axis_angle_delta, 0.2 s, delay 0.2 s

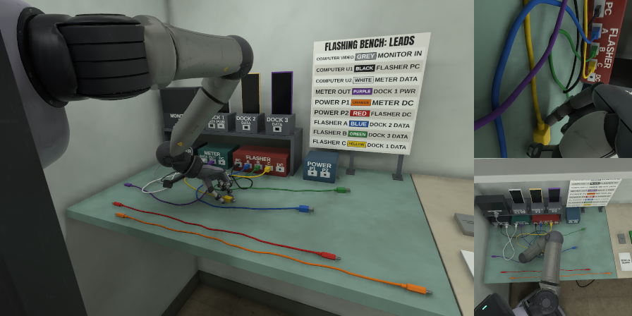R 350 -327 11, -45 -46 -76, 72 -70 0, 13, tips 13 21 104, 13 58 105, 5 36 62, -8 34 55. Base. Camera -330 -268 362, 94 -13 -33, -16 -99 -5

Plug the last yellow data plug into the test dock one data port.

position: 0.0 0.0 -0.1; rotation: 0.64 -0.76 0.16 0.2; gripper: 0.7; thumb: 0.0 0.4 0.0; index: 0.0 -0.5 0.0; middle: 0.0 0.0 0.0; ring: 0.0 0.0 -0.1
base: 0.0 0.0 0.0
